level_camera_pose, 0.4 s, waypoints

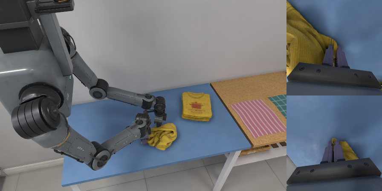R -39 1078 734, 0 100 0, -19 0 98, 7. L 63 1077 853, 0 100 -1, 24 1 97, 12. Base. Camera 1895, -3 68 73, 100 4 0
R490769434500600500481500598007 L516769463500600499524501597012 B500500500

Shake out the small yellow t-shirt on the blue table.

R490769434501600500481500598008 L516769463500600500524500597005
